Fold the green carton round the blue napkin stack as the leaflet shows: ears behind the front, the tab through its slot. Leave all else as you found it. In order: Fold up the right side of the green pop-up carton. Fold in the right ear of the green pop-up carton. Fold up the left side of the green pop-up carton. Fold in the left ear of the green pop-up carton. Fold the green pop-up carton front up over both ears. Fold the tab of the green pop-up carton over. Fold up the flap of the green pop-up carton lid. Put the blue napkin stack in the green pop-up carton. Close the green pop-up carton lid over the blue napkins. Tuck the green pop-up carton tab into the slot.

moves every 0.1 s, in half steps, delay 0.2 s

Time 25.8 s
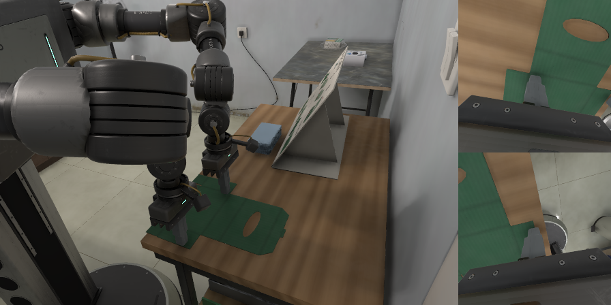C533 R459629363497599488457488411000e474528322 L485629405500599490457491410000e482532466

R498512502e500510508 L466518498485502515500
R500508502e500508506 L486522499
R504504508e500504506 L496516500
R507502514e500502508
R507502512e501502510
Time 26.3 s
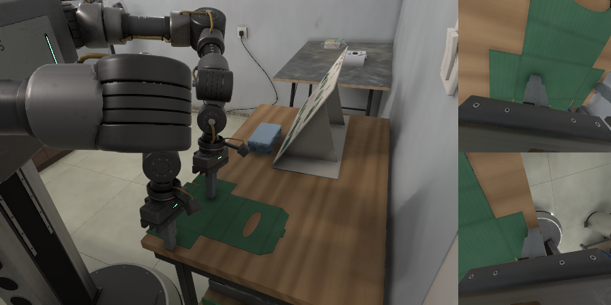C533 R457631363493599486457485411000e475529324 L477631404490597478458476413000e480538475

R507500510e500502504
R505494510
R504488508
R502486504504500498500 L498508500
R502480504508500496500
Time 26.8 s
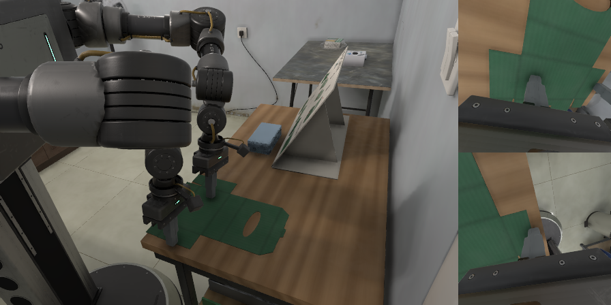C533 R458630365493599486457484411000e475529325 L477631404490597478458476413000e480538475

R504478506512500493500
R507478510514500493500
R504486508510500495500
hold
R500500500502500500500
